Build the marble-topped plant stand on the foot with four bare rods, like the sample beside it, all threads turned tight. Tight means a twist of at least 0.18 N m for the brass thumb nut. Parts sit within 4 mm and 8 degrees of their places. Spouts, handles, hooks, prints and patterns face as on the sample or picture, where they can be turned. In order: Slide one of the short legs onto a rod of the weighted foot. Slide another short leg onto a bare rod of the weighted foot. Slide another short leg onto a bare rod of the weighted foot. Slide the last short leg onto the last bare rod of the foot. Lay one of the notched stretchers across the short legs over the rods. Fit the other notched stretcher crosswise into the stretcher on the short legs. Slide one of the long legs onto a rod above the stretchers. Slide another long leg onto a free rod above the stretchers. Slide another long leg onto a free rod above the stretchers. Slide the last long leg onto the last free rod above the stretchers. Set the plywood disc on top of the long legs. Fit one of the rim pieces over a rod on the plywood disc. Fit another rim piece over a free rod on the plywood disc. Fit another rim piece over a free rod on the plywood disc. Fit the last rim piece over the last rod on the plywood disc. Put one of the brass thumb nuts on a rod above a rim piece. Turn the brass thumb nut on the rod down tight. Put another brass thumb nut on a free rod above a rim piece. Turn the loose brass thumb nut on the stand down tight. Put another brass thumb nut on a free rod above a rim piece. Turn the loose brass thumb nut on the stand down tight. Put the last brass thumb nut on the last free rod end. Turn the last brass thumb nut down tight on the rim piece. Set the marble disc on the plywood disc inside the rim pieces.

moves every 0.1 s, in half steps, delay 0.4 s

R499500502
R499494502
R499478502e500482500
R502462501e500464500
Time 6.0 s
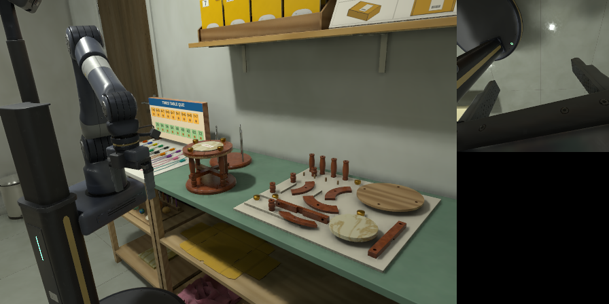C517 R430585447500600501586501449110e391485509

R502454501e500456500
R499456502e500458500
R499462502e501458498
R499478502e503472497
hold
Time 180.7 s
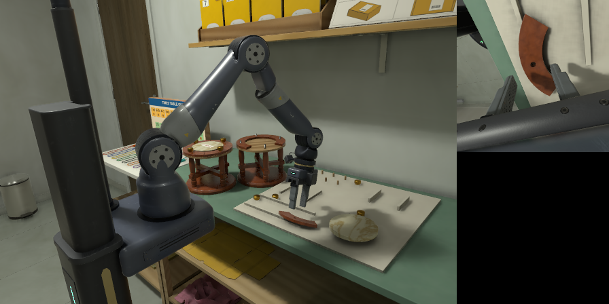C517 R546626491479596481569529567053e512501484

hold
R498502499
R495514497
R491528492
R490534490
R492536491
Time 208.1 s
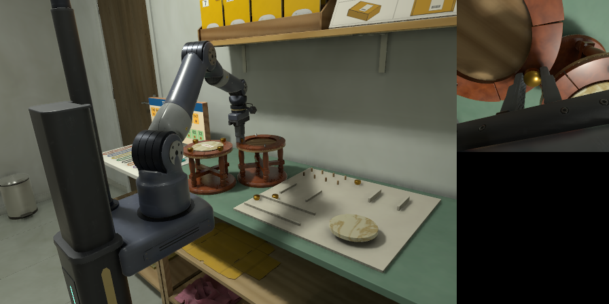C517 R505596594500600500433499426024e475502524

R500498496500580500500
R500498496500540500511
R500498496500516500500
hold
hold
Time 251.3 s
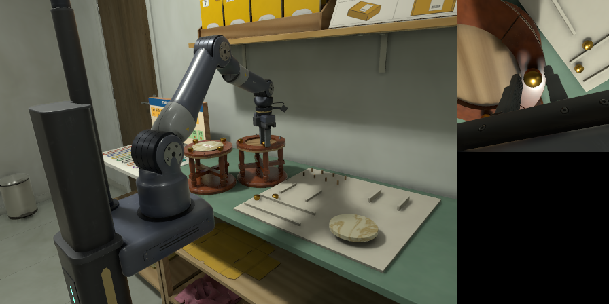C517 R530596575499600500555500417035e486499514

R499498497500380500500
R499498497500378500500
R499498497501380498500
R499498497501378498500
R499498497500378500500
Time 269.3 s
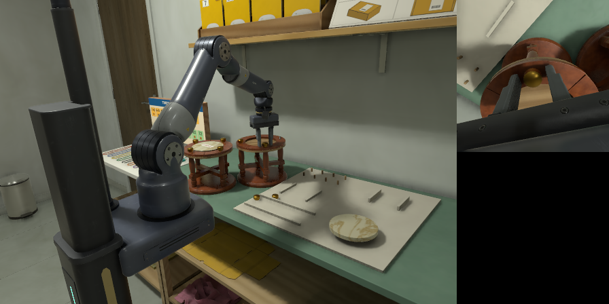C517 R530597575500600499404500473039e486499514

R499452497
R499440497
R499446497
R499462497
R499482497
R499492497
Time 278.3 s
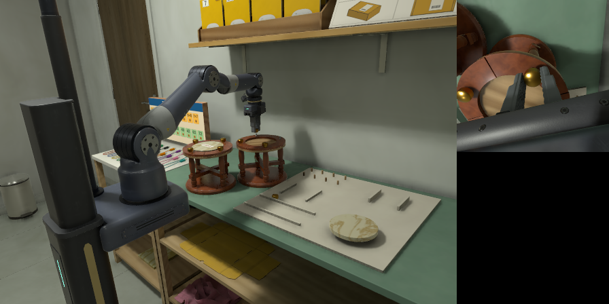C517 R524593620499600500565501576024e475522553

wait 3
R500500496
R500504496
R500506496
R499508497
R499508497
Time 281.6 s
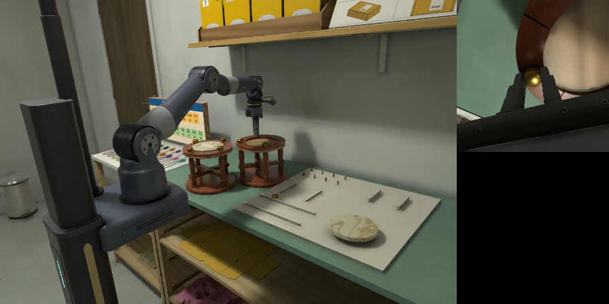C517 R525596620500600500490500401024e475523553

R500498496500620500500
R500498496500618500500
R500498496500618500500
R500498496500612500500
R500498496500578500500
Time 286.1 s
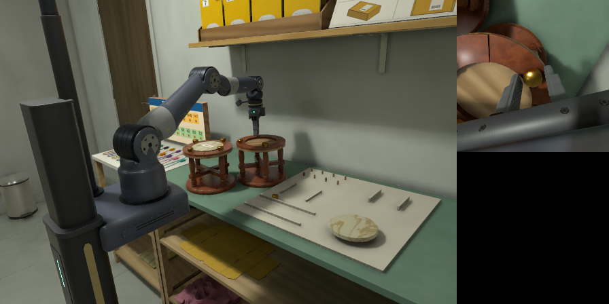C517 R525596619500600499489501599035e475523553

R499498497500486500500
hold
hold
R499498497501550498500
R499498497501600498500
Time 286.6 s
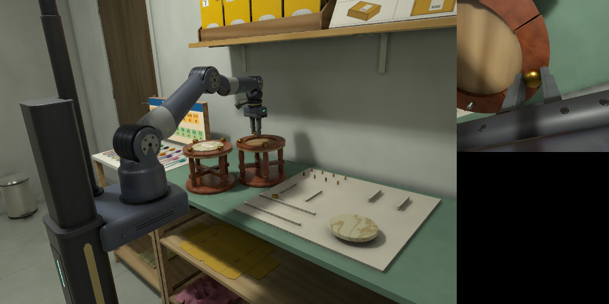C517 R525596619500600499434501575024e475523553

R499498497500618500500
R499498497502618501500
R499498497503620499500
R499498497501620498500
R499498497500622500500
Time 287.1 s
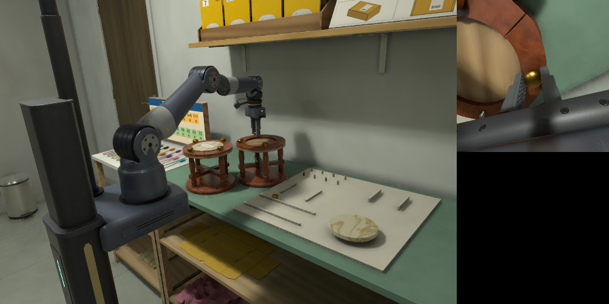C517 R525596619500600499475501597024e475523553

R499498497502622501500
R499498497501620498500
R499498497501620498500
R499498497501620498500
R499498497501620498500
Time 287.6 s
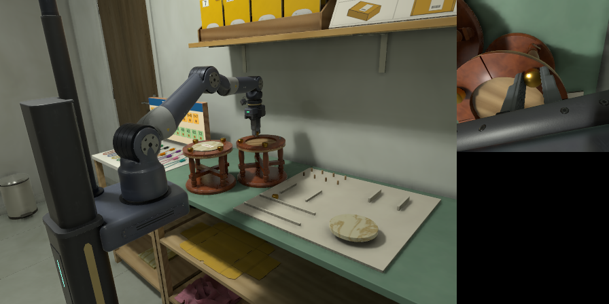C517 R525596620500600499583501556024e475523553

R499498497501622498500
R499498497501620498500
R499498497500618500500
R499498497500620500500
R499498497500620500500
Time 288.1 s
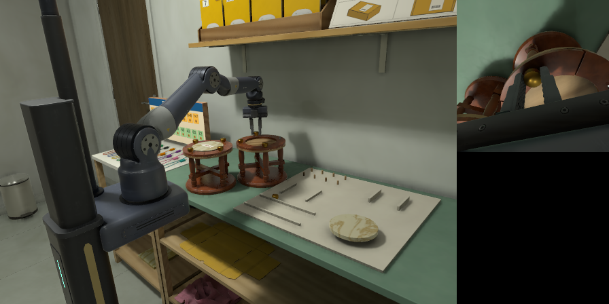C517 R525596620500600499592500460024e475523553

R499498497500620500500
R499498497501620498500
R499498497501620498500
R499498497500622500500
R499498497501622498500
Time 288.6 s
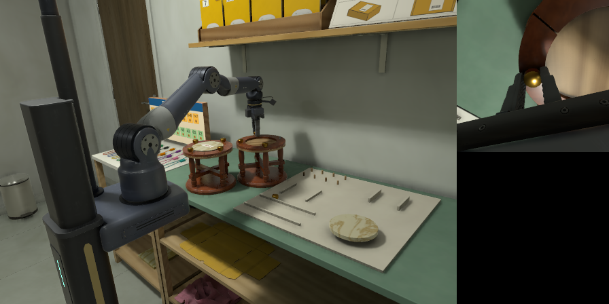C517 R525596620500600499505499400024e475523553

R499498497501620498500
R499498497501620498500
R499498497501618498500
R499498497501614498500
R499498497501578498500
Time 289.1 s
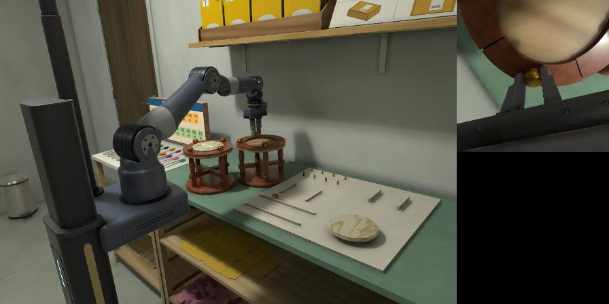C517 R525597619500600499407499463024e475523553

R499498497501542498511
hold
hold
R501498498500500500500
hold
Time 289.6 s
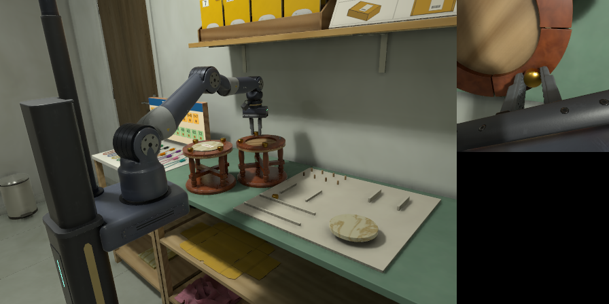C517 R525597619500600499408500540025e475523553

hold
hold
R498498499500450500500
R498498499500400500500
R499498497500382500500
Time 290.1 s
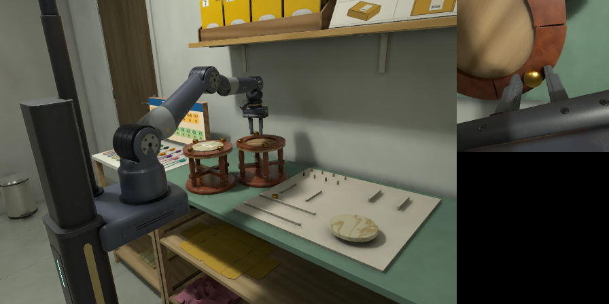C517 R525597619500600499410500544035e475523553

R500498496500380500500
R499498497500380500500
R499498497500380500500
R499498497500380500500
R501498498500380500500
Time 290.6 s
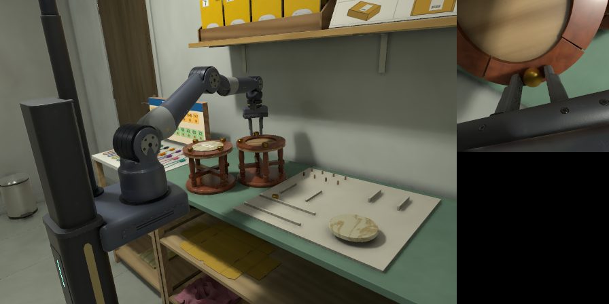C517 R525597619500600499406500465035e475523553

R501498498500380500500
R499498497500380500500
R499498497500378500500
R499498497500378500500
R499498497498380499500
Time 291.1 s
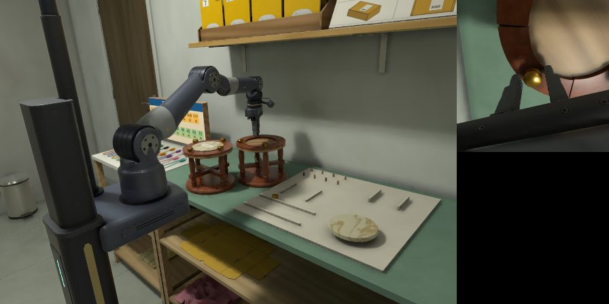C517 R525597620500600499490499401035e475523553

R499498497498380499500
R498498499499380502500
R499498497499380502500
R499498497500380500500
R499498497500378500500
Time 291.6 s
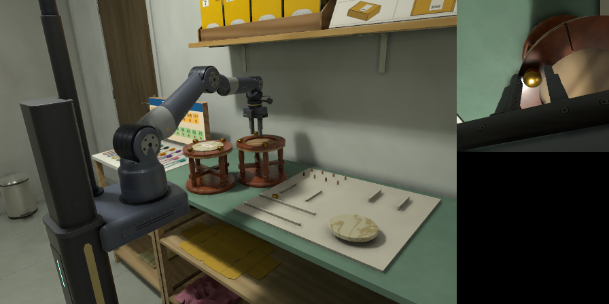C517 R525597619500600499585499448035e475522553

R499498497500380500500
R499500497500380500500
R499500497500378500500
R499498497500380500500
R499498497500380500500
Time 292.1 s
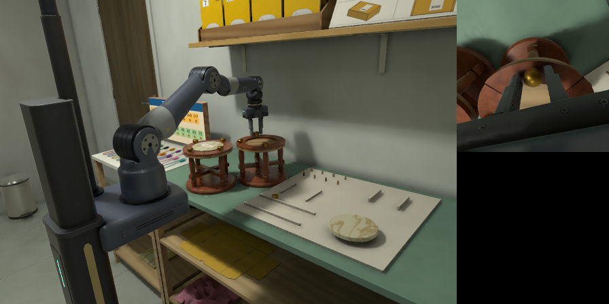C517 R525596620500600499584501554035e475523553

R499498497500380500500
R499498497500380500500
R499498497500386500465
R499498497500420500500
R501498498500460500500
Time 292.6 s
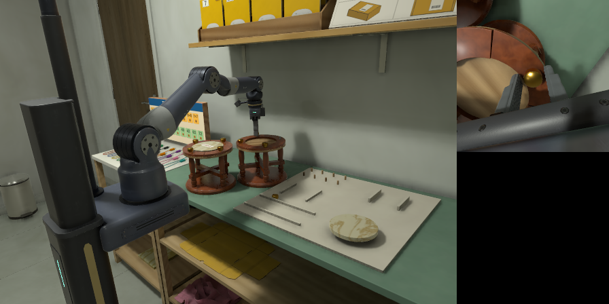C517 R525597619500600499489501599035e475523553

hold
hold
R501498498501500498500
hold
hold
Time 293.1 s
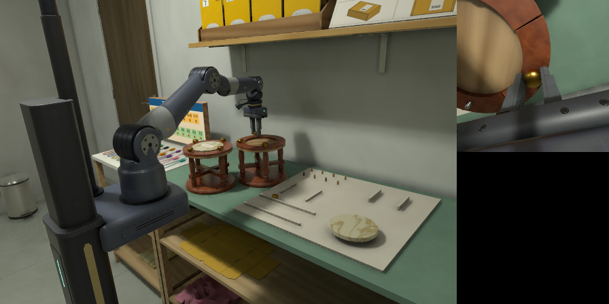C517 R525597619500600499433501575024e475523553

hold
R501498498500550500500
R501498498500600500500
R501498498501620498500
R501498498501620498500
R501498498501622498500
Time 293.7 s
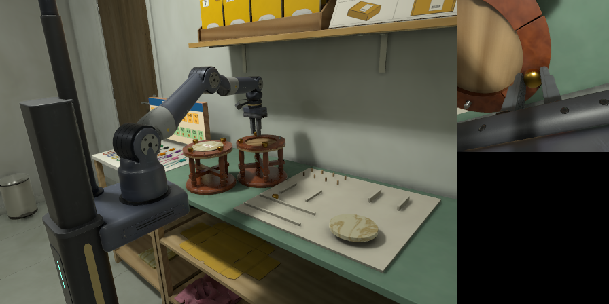C517 R525597619500600499444501583024e475523553

R499498497501622498500
R499498497501622498500
R499498497501622498500
R499498497501620498500
R499498497501618498500
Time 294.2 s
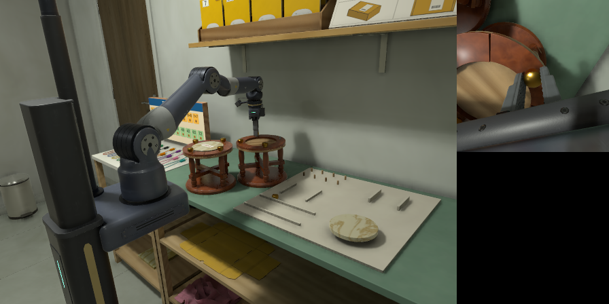C517 R525597620500600499540501592024e475523553

R499498497501620498500
R499498497501622498500
R499498497501622498500
R499498497501620498500
R499498497501620498500
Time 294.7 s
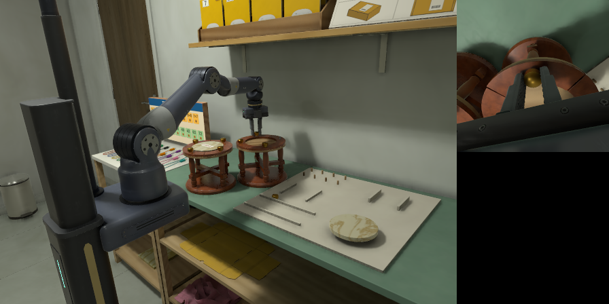C517 R525597620499600499600501505024e475523553

R499498497500620500500
R499498497500620500500
R499498497500620500500
R499498497500620500500
R499498497500620500500
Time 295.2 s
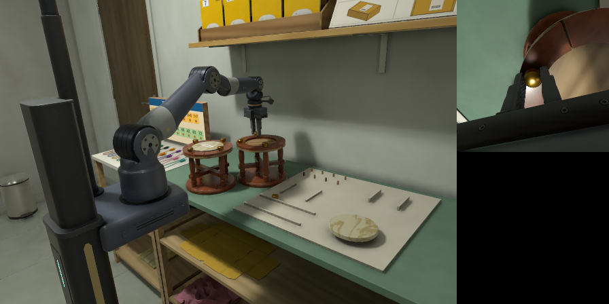C517 R525597620500600500547500411024e475523553

R499498497500620500500
R499498497500622500500
R499498497500620500500
R499498497500622500500
R499498497500622500500
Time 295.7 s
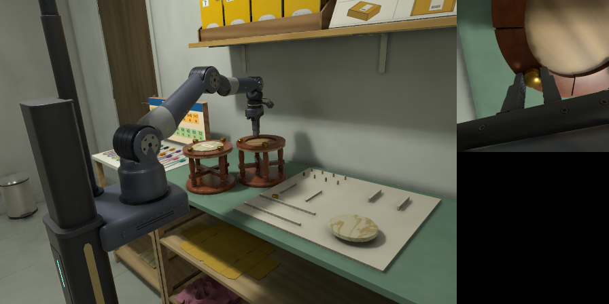C517 R525597619500600499441499419024e475523553

R499498497501612498500
R499498497501578498500
R499498497500540500511
hold
R501498498501504498500
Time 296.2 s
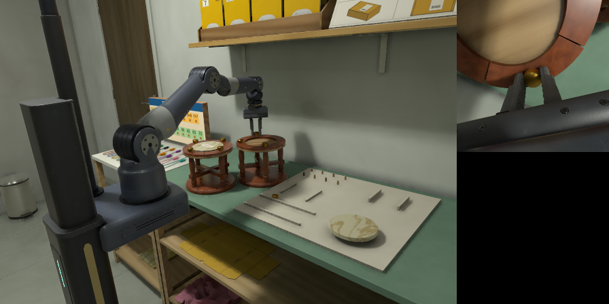C517 R525597619500600499402500517024e475523553

hold
hold
hold
R499498497500450500500
R499498497500400500500
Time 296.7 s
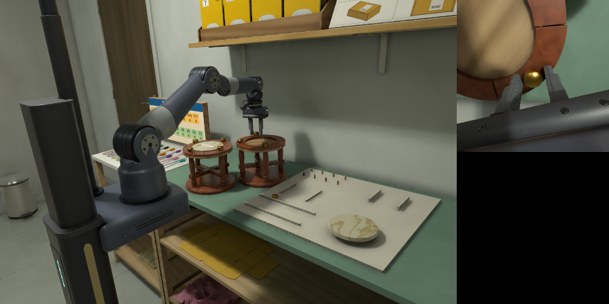C517 R525597619500600499410500544035e475523553

R499498497500382500500
R499498497500378500500
R499498497500380500500
R499498497498378499500
R499498497498380499500
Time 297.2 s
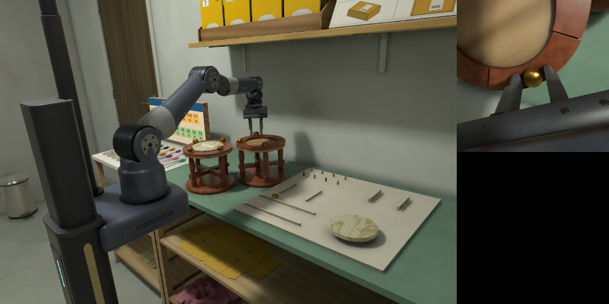C517 R525597619500600500401500487035e475522553

R498498499499378502500
R499498497499380502500
R499498497500380500500
R499498497500380500500
R499498497500380500500
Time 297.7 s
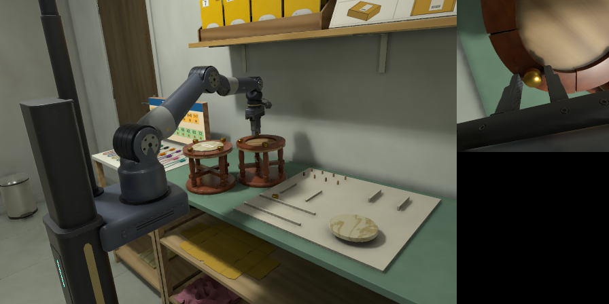C517 R525597620500600499468499405035e475523553

R499498497500380500500
R499498497500380500500
R499498497500380500500
R501498498500380500500
R501498498500380500500
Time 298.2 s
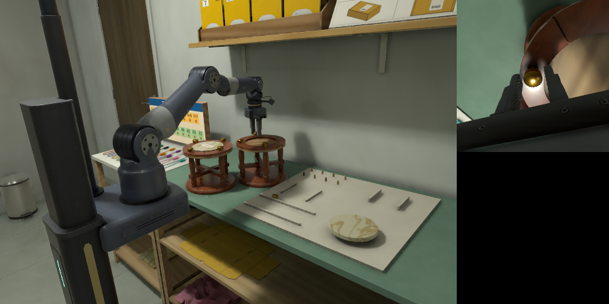C517 R525597619500600499572500430035e475523553

R499498497498380499500
R499498497498380499500
R499498497500380500500
R499500497500380500500
R499498497500380500500
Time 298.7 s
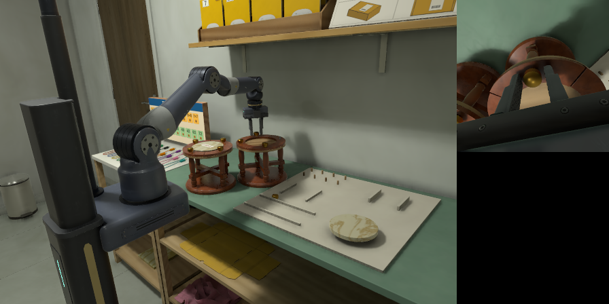C517 R525597619500600499594500534035e475523553

R499498497500380500500
R499498497500378500500
R499498497500380500500
R499498497500386500465
R499498497500422500500
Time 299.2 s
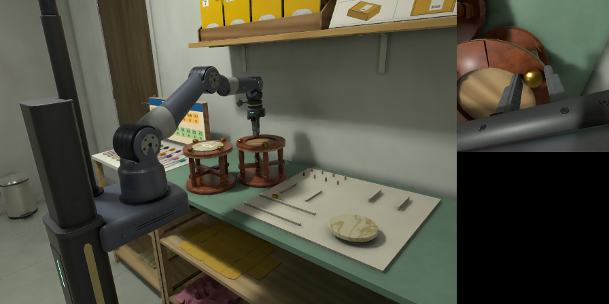C517 R525597619500600499510501599035e475523553

R499498497500462500500
R499498497500486500500
hold
hold
R499498497500550500500
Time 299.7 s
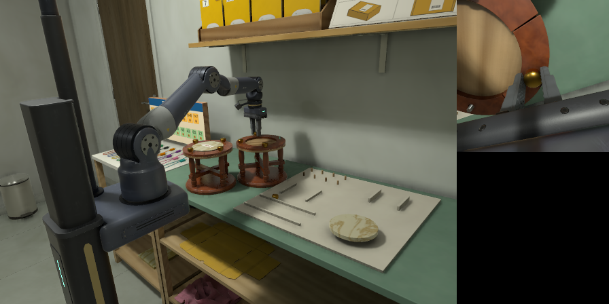C517 R525597619500600499434500576025e475523553

R499498497500600500500
R499498497500618500500
R499498497500618500500
R499498497500620500500
R499498497501622498500
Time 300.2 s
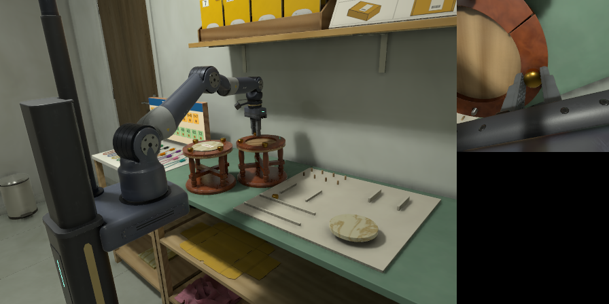C517 R525597619500600499464501593024e475523553

R499498497501622498500
R499498497500620500500
R499498497501620498500
R499498497501620498500
R499498497501620498500
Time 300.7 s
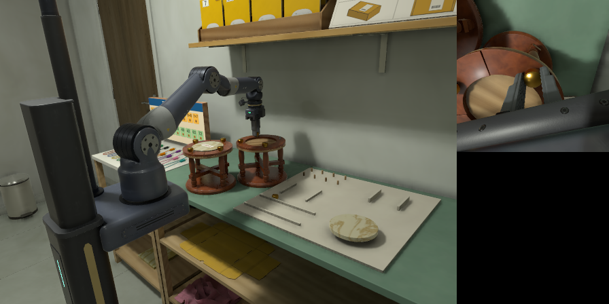C517 R525597620500600499576501565024e475523553

R499498497501620498500
R499498497501620498500
R499498497501620498500
R499498497501620498500
R499498497501620498500
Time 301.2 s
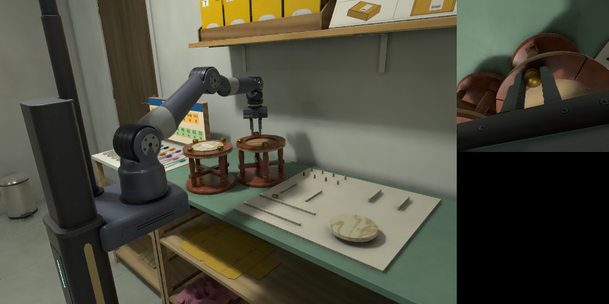C517 R525597620500600499596500471024e475523553

R499498497501620498500
R499498497501620498500
R499498497501622498500
R499498497500622500500
R499498497500622500500
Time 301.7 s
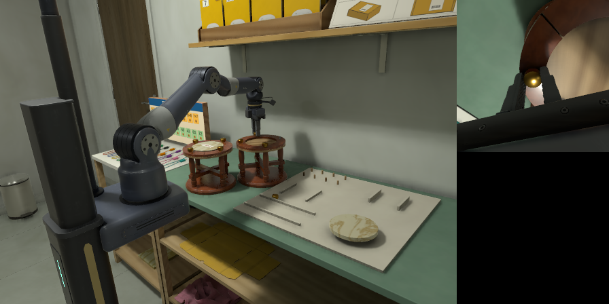C517 R525597620500600499516499401024e475523553

R499498497501620498500
R499498497501622498500
R499498497501620498500
R499498497501620498500
R499498497501614498500
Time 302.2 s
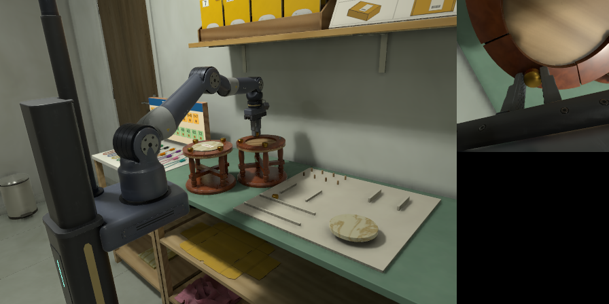C517 R525597619500600499418499443024e475523553

R499498497501580498500
R499498497501540498511
hold
hold
hold
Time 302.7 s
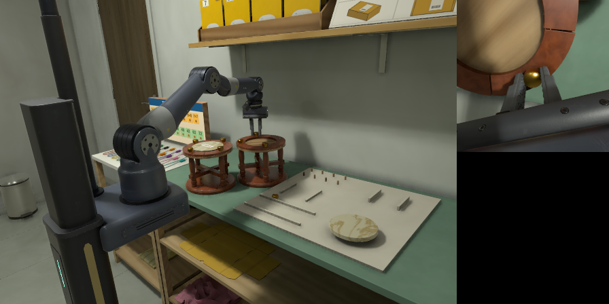C517 R525597619499600499407500538024e475523553

R501498498500500500500
hold
hold
hold
R499498497500454500500
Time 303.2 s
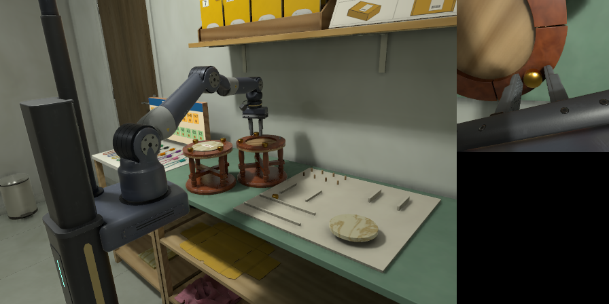C517 R525597619500600499410500543035e475523553

R499498497500408500500
R499498497500388500500
R499498497500388500500
R498498499500388500500
R498498499500388500500
R499498497500388500500
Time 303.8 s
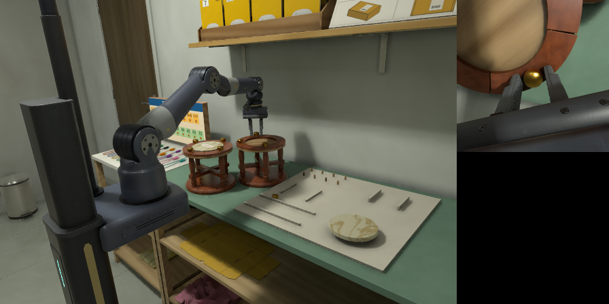C517 R525597619500600499400500491035e475523553

R500498496500388500500
R499498497500390500500
R499498497500390500500
R499498497500386500500
R501498498500388500500
